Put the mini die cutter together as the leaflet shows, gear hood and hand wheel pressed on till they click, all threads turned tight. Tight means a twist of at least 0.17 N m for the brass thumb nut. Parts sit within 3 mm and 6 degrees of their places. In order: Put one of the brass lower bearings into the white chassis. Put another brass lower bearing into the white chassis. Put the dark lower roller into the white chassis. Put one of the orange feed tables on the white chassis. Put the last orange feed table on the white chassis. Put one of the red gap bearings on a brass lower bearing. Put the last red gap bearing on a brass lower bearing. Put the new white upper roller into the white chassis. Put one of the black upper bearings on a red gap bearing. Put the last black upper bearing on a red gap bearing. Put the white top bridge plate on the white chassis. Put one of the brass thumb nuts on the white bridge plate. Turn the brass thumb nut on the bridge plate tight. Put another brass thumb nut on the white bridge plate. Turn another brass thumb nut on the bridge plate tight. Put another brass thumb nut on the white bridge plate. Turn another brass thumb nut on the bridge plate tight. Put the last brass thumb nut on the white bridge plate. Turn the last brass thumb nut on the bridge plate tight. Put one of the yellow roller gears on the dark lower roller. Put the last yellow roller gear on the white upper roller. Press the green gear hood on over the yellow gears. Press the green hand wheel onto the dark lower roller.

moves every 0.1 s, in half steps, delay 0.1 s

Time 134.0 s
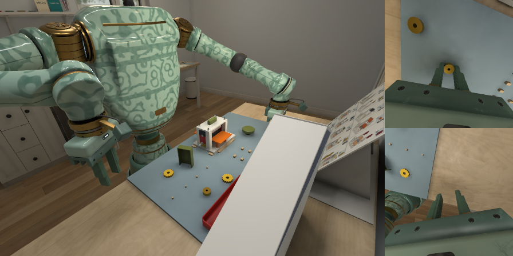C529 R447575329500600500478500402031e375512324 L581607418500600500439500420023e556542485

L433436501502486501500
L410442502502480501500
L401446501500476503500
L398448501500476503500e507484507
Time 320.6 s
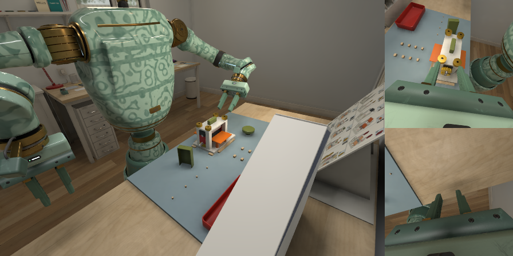C529 R423575317500600500426500432034e355506338 L528578426450564442425501566042e538543528

L451490438524488480509
L444494430528486478500
L446496432528486478500
L455496443523486482500
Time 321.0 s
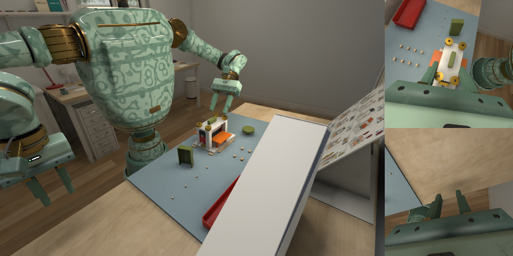C529 R423575317500600500426500432034e355506337 L519576415462578451421500561051e543546513

L463498456518490486504
L470500466515492489500
L472502467516492492503
L462506453520490490500e495494398
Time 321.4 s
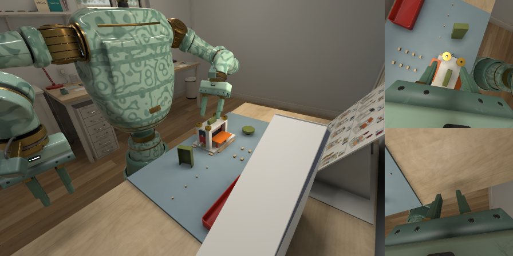C529 R423575317500600500426500432034e355506338 L510576405475588460416501555055e546546493

L450508439526488484504e485484366
L441510431530486482500
L437512430533484482503
L439512431534484483500
